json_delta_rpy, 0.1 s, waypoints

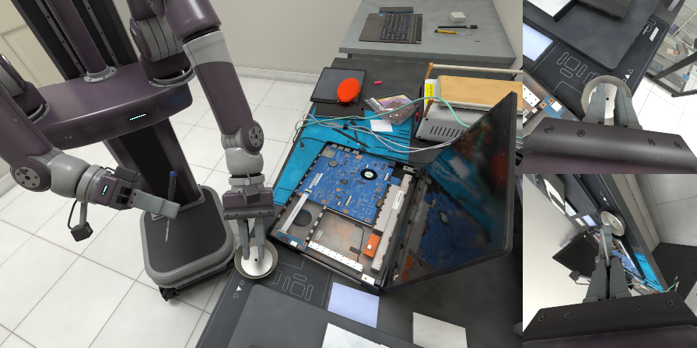R 457 95 892, 43 76 -49, -67 -9 -74, 9. L 554 213 800, 60 -24 -76, -37 -93 0, 18. Camera 811 177 1291, -66 19 -73, 38 92 -10

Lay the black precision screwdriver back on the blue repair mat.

{"right": {"position": {"x": -5.5, "y": 29.4, "z": -0.8}, "rotation": {"roll": 0.0, "pitch": 0.0, "yaw": 0.3}, "grip": 0.00}, "left": {"position": {"x": -50.2, "y": 45.0, "z": 57.6}, "rotation": {"roll": -3.3, "pitch": 3.4, "yaw": 6.2}, "grip": 0.22}}
